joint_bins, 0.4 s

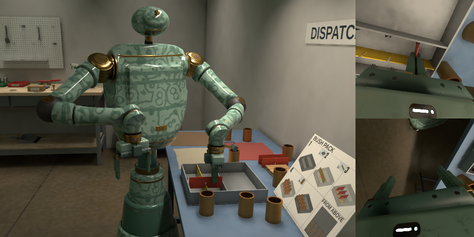R joints 53 55 -72 120 97 -106 96, 352 -239 156, 0 0 -100, 0 100 0, 110. L joints 53 23 -78 88 86 -100 -23, 422 94 72, 1 -1 -100, 89 -45 1, 2. Torso joints 480. Base. Camera 1352 -695 634, -81 53 -24, 54 84 1

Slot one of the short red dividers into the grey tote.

128 128 128 128 128 128 128 255 125 126 128 122 123 133 123 0 128 128 128 128
